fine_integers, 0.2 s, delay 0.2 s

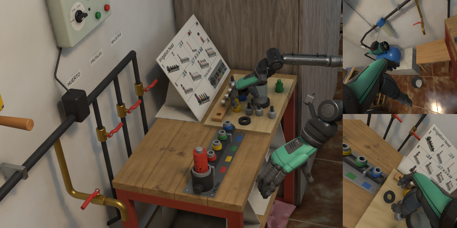R 464 -418 847, 2 1 -100, 94 -34 2, 56, tips 15 11 124, 24 82 125, 6 82 125, -10 40 66, -22 39 59. L 428 305 1075, 0 0 -100, -99 -17 0, 96, tips 15 12 123, 21 -106 124, 4 -106 125, -13 -107 122, -28 -104 102. Base. Camera 594 1346 1970, 7 -84 -54, -99 -1 -11
46382,-41762,84705,25633,18021,359,5566,1471,1126,12447,2398,8179,12535,636,8205,12518,-983,4043,6593,-2177,3947,5927,42764,30490,107488,23979,-20293,-91,9600,1509,1199,12309,2107,-10567,12423,400,-10621,12530,-1251,-10689,12154,-2812,-10440,10220,0,0,0

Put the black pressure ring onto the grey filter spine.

46541,-41846,79774,25639,18032,347,5564,1477,1130,12448,2397,8197,12536,633,8164,12515,-984,4043,6598,-2161,3949,5938,42764,30494,107498,23978,-20292,-94,9600,1509,1199,12309,2107,-10566,12423,400,-10621,12530,-1252,-10689,12154,-2812,-10440,10220,2,2,0
